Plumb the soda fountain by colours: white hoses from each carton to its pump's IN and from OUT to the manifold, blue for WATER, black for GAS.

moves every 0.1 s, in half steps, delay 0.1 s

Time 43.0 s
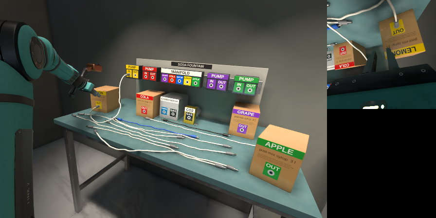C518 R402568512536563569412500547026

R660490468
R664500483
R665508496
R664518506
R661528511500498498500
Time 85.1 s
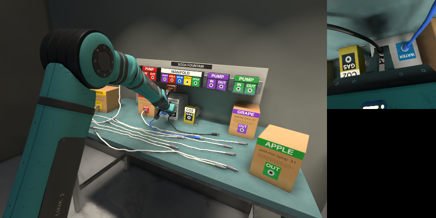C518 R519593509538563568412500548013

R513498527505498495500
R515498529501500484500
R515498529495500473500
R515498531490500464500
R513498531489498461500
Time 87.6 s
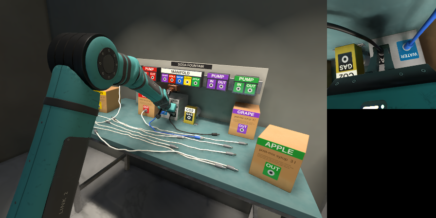C518 R521593512538563568412501548013

hold
hold
hold
R498496500500498500513
hold
hold
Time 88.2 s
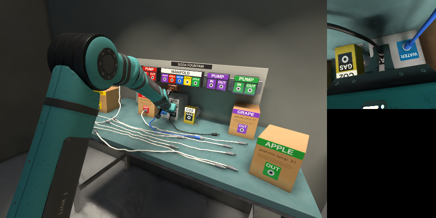C518 R521593512538563568412500548017

R500496498
R499496496
R491492480502502500500
R483486460502504500500
R485472428500514500500
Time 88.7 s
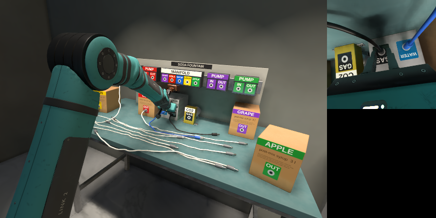C518 R521593511537563568412500548026

R493460403500528500500
R514450389500546500500
R535444386500560500500
R554444394500568500500
R561448399500572500500
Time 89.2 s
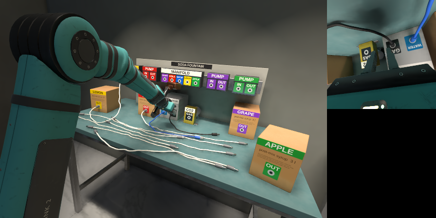C518 R521585493551563559424499565026

R564460404500574498500
R566472404500574498500
R568490405498574498500
R568504405498574500500
R568518407498574500500
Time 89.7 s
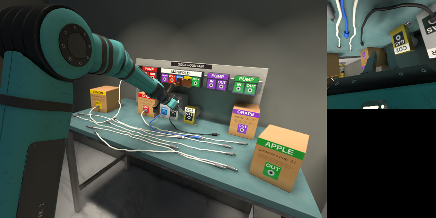C518 R536578471575562523471499596026

R567528411498572500500
R560538417498568500500
R551546430498560500500
R537546452498548500500
R522544471498534500500
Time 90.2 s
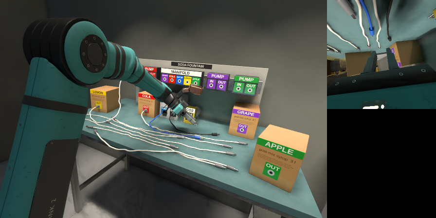C518 R548584455577563489515498599026

R508532487500520502500
hold
R501502496500504500500
hold
hold
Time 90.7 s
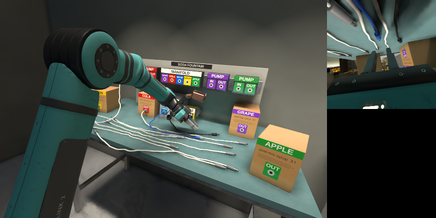C518 R551590451574563477531499595026

hold
R502512498500500500494
R507526497
R511546496500502502500
R513556494
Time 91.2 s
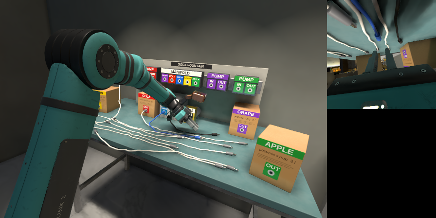C518 R551592451574563477531499595020

R509556496
R505544497500502500500
R500524498
hold
R498502498
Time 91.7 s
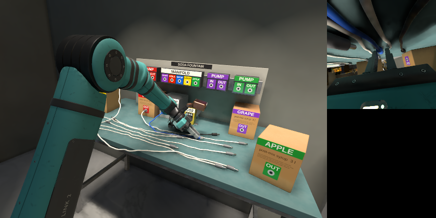C518 R553602451574563475532499595020

hold
hold
hold
R498498500500500500480
hold
hold
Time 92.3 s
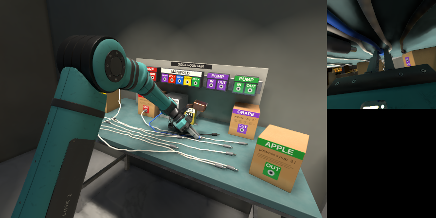C518 R553603451574563475532499595014

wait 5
R498476500500498500500
R496450501500496500500
R486414512500484500500
R473388526500470498500
R457374545500452498500
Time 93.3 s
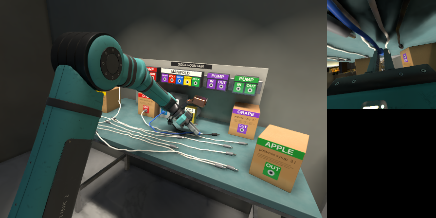C518 R552595452575563479528500596013

R447372557500438498500
R439378566502430500500
R436382570502426500500
R436388570502424500500
R438390570502424500500
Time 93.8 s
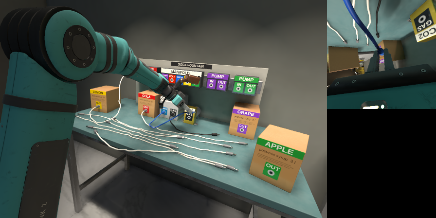C518 R541569465577563513483500599013

R438390570502422500500
R440388572502422500500
R442388575502422500500
R443392579502424500500
R449406588502430500500
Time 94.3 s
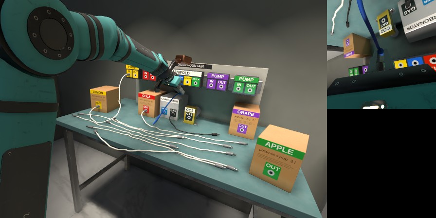C518 R528547480558563551434501575013

R458424594504440501500
R474456589504458501500
R487484573502476500500
R496498546
R498502522
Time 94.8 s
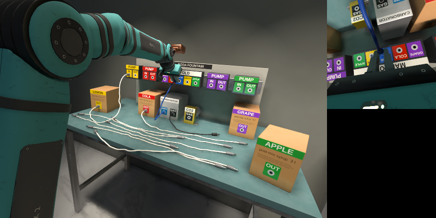C518 R522536497538563568413500549013

R499498506502498500500
hold
hold
hold
R510502514
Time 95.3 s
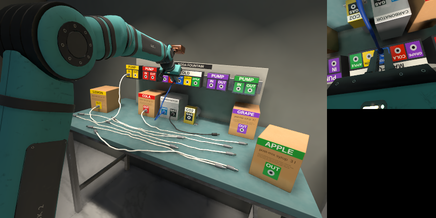C518 R522536499537563569412500547013

R517504528
R520506534
R517504528
R511496518
R509496516502500498500
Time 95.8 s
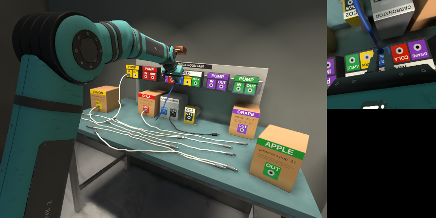C518 R525537504537563568412500547013

R510498522505500497500
R513500527505502495500
R517500532501502484500
R515500529493502470500
R515500531489500461500
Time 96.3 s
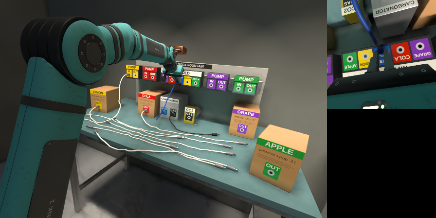C518 R526537507540562567413504549013

R515500531489498459500
R513500527493498470500
hold
R514500523
hold
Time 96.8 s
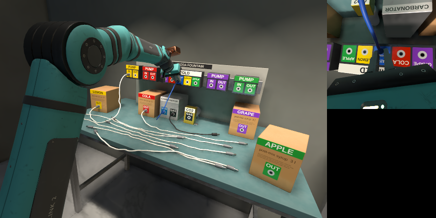C518 R527537508552560561416526548013

hold
R514502523515496507500
R516502525523496520500
R516502525529496532500
R514500523528498534500
R510500514520500524500
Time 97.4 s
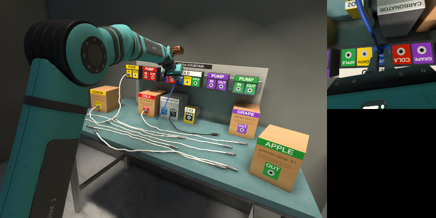C518 R527537508543562566412510547013

R505500507510500514500
R498498498501500506500
R495498493497500504500
R497498495
R498498498500500502500
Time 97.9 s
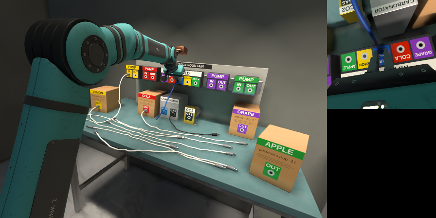C518 R527537508537562569412501547013

R500498500
hold
hold
R500498500500500500513
hold
R498498498
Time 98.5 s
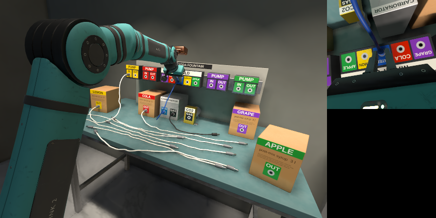C518 R527537508537562569412500547026

hold
R494490489
R489480474500502500500
R489474447500508500500
R498476412500518500500
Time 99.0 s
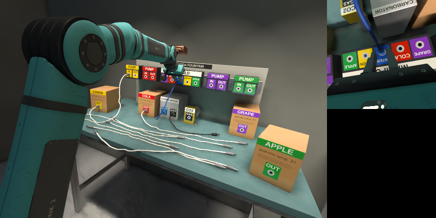C518 R526535505538563568413500549026

R523494386500532500500
R556520372500546500500
R582548377500556500500
R600570386498560500500
R607586402498562500500
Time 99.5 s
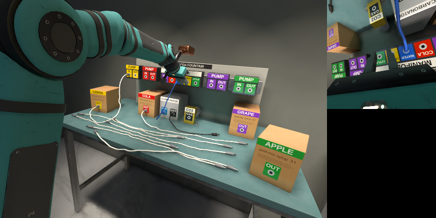C518 R537540481557562554432499573026

R611600419498560500500
R610610435500556500500
R609616447500552500500
R607620459498550500500
R606624467498548498500
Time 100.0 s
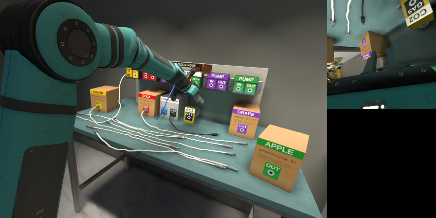C518 R557561468571563530462499592026

R596624473498546498500
R584616475498542498500
R564600481498536500500
R541580487500528500500
R521552494500520500500
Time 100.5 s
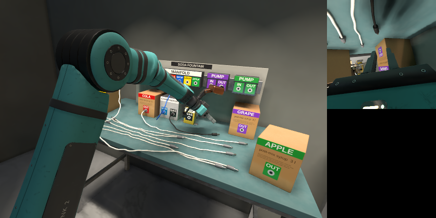C518 R575585463577563507491500600026

R507526497
R500508498
hold
hold
hold
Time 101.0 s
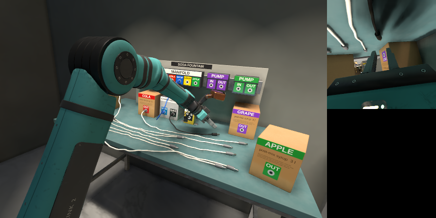C518 R577590462578563502498500600026

R502510500
R506524499
R510544500
R512552500500498500500
R508550499
R504542499
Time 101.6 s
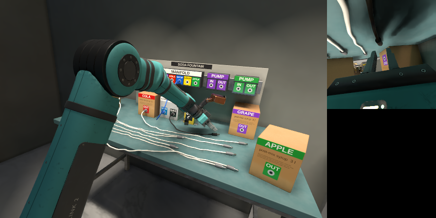C518 R579597463578563502497500600026

R500526498
hold
hold
hold
hold
hold
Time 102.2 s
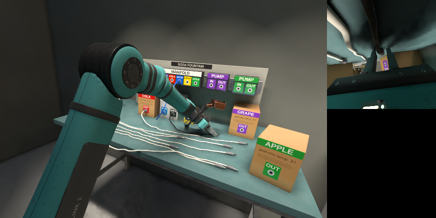C518 R580603463578563503497500600026

hold
R496496501
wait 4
R498496498500500498474
hold
hold
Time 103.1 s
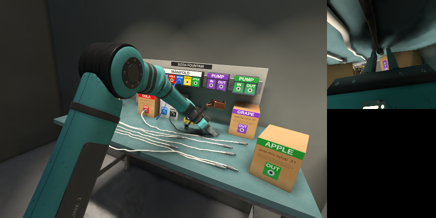C518 R579603463578563503497500600017

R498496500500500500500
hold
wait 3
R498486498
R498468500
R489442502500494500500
